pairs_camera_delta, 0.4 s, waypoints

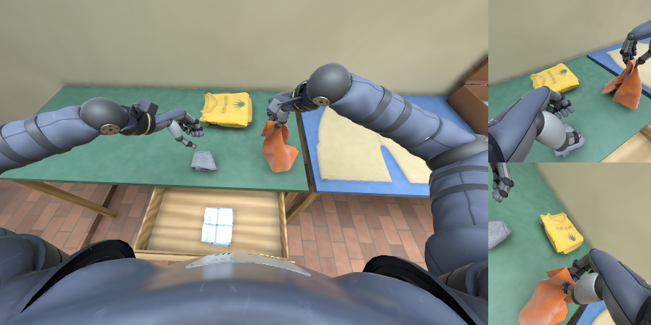R 101 -119 518, 2 52 86, -43 -77 47, 0, tips 16 42 123, 21 56 125, 4 56 125, -13 52 122, -27 53 109. L -150 -74 507, 49 55 67, -22 83 -51, 33, tips 15 -23 124, 21 -71 125, 4 -71 125, -13 -72 121, -27 -74 110. Base. Head 3 58. Camera 1395, 0 -53 -85

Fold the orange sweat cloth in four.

R: position x=-14 y=+14 z=-37 rotation rx=-0.8 ry=+6.1 rz=+11.8 grip=+1 thumb thumb_x=+1 thumb_y=+10 thumb_z=-3 index index_x=+0 index_y=-8 index_z=-2 middle middle_x=+0 middle_y=-4 middle_z=-1 ring ring_x=+0 ring_y=-1 ring_z=+0 little little_x=+0 little_y=+0 little_z=+0 | L: position x=+0 y=+0 z=+0 grip=+1 thumb thumb_x=+0 thumb_y=+0 thumb_z=+0 index index_x=+0 index_y=+1 index_z=+0 ring ring_x=+0 ring_y=+0 ring_z=+0 little little_x=+0 little_y=+0 little_z=+0 | head pan=-0.2 tilt=+0.0
